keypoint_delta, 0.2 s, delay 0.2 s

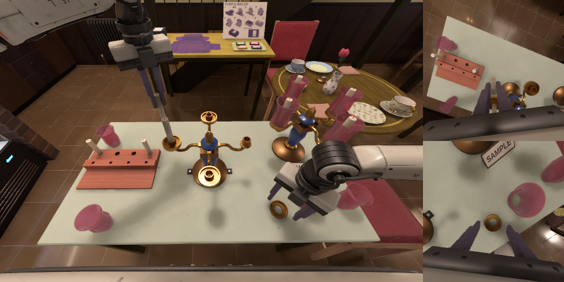R 228 501 155, 0 100 0, 71 0 -70, 76. L -163 283 396, 0 100 0, 86 0 50, 16. Base. Head 0 50. Camera 552, 0 77 64, 100 0 0

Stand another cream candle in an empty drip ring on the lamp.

R500500500500500500500500500 L594473513486501491514501507 B500500500
